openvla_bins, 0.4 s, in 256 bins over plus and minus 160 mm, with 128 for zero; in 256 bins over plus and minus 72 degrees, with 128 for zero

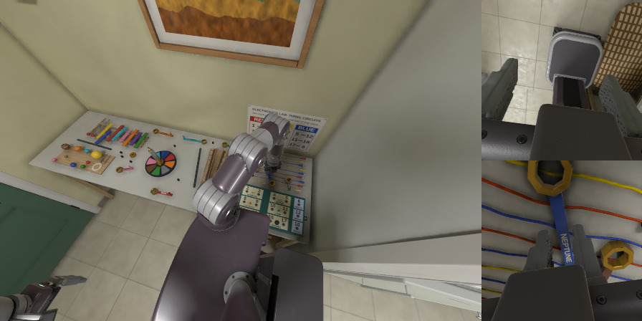R 179 73 1003, 1 53 85, -98 17 -10, 26. L -507 408 465, 0 53 85, 26 -82 51, 94. Base. Head -75 58. Camera 923, 0 -53 -85

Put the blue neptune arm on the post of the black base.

128 135 141 128 128 128 70 128 128 128 128 128 128 255 128 128 128 128 128
